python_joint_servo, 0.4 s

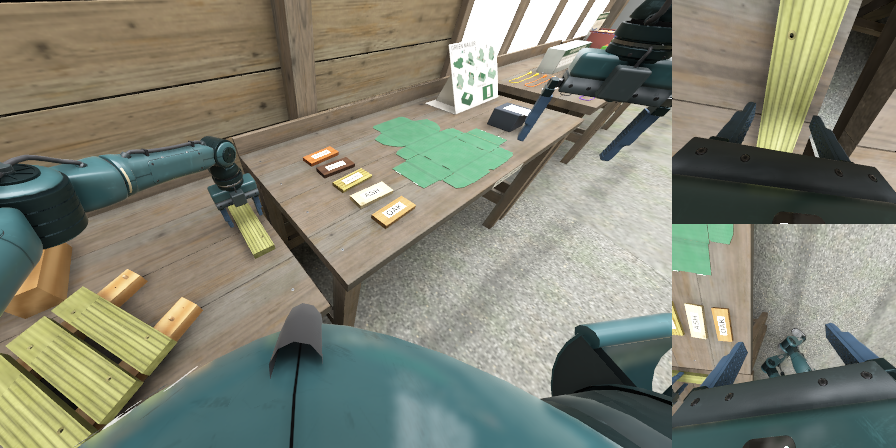R joints 121 72 -98 89 -80 111 -121, 421 -444 317, 1 1 -100, -64 -77 -1, 110. L joints 86 22 -106 53 98 -73 58, 603 199 32, 0 0 -100, 46 -89 0, 76. Torso joints 336. Base. Camera 108 -10 503, 67 -8 -73, -12 -99 0
right.servo_j([2.119, 1.249, -1.709, 1.560, -1.391, 1.944, -2.117])
right.gripper.move(0.110)
left.servo_j([1.496, 0.384, -1.856, 0.921, 1.710, -1.279, 1.009])
left.gripper.move(0.076)
torso.move(0.336)
base.move(0.000, 0.000, 0.000)

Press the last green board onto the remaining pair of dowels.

left.servo_j([1.487, 0.381, -1.856, 0.915, 1.705, -1.271, 1.007])
